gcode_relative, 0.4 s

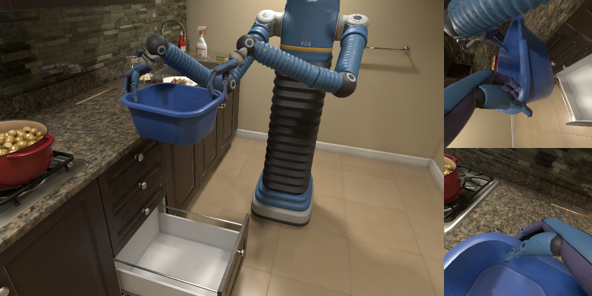R 932 -614 936, 44 12 -89, -12 -97 -19, 7, tips 15 27 146, 24 50 143, 6 49 143, -11 49 138. L 793 -280 947, 41 15 -90, -45 89 -6, 25, tips 15 -23 146, 24 -62 142, 6 -65 142, -10 -66 138. Camera 1909 70 1335, -84 -26 -47, -31 95 3

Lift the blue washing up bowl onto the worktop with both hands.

T1 G91 G1 X-32.7 Y-90.5 Z2.8 A-0.2 B-0.2 C-3.2 S0.0
T2 G91 G1 X-13.1 Y-83.2 Z3.1 A0.2 B-0.2 C-3.2 S10.4
